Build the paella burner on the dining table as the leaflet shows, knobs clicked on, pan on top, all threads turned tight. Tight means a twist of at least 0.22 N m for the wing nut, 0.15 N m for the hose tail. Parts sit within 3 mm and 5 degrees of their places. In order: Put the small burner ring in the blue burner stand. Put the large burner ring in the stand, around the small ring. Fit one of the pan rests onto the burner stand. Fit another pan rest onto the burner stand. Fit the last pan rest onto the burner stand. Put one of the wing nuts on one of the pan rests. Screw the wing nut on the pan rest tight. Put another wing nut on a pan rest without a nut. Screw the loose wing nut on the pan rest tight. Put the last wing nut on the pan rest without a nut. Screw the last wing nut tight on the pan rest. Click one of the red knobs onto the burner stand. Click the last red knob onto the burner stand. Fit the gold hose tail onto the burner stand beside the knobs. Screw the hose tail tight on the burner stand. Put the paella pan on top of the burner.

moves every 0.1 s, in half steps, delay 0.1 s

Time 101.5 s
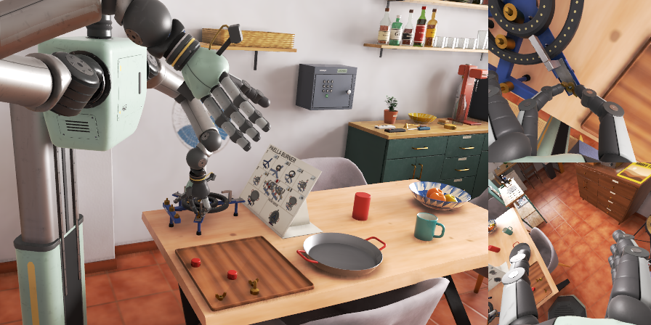C517 R511542438579561502488519403126t500425645i523574647m500574647r477574647e391523407 L468676640502597524571515431016t500518645i523397629m500483646r477397629e447570685

L496474501499442485500t500502500
L498490501498408477500
L498498501496396474500
L498500501496394474500
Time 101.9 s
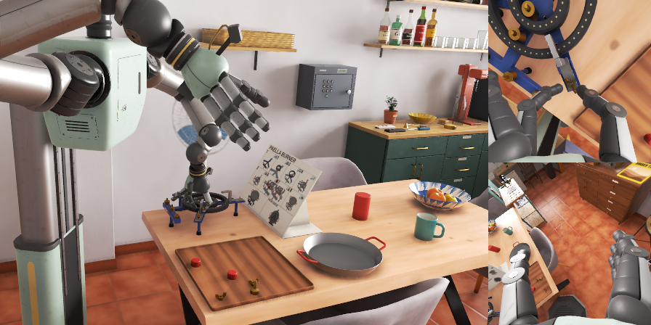C517 R511542438579561502488519403126t500425645i523574647m500574647r477574647e391523407 L468671640502597524591508459020t500520644i523397629m500482646r477397629e447568686

L498500501496394474500
L498500501496392474500
L498500501496392474500
L498500501496392474500e504500499
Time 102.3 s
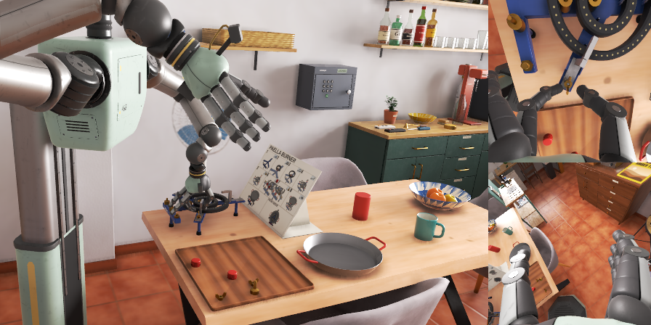C517 R511542438579561502488519403126t500425645i523574647m500574647r477574647e391523407 L468671640502597524592489537021t500520645i523397629m500482646r477397629e446569686

L498498501496392474500
L498498501496394474500m500501500
L498500501496392474500
L498500501496392474500t500493498i500502502m500511496r500501501
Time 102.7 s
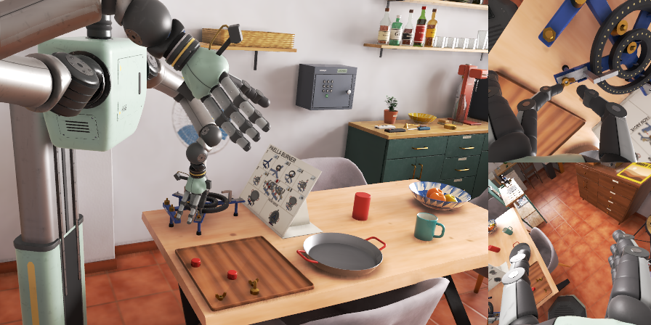C517 R511542438579561502488519403126t500425645i523574647m500574647r477574647e391523407 L468671640502597524533477591021t500520645i523397629m500482646r477397629e446569686

L498498501496394474500t500500501i500500501m500500501r500500499
L498498501496394474500t500499500m500499500
L498500501496394474500t500490497i500503503m500514495r500501501
L500502500497400475500t500500501i500500499m500499501r500498498
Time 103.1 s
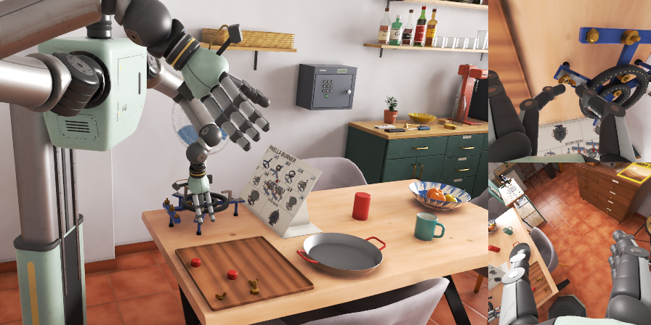C517 R511542438579561502488519403126t500425645i523574647m500574647r477574647e391523407 L468671640502597524452480586016t500519645i523397629m500485646r477400631e445570686

L498516501499446487500t500496499i500499499m500505499
L498530501501508502500t500504502i500497497m500492503r500497497
L498524501501560515500r500496496
L497510499502592523500m500493502r500496496
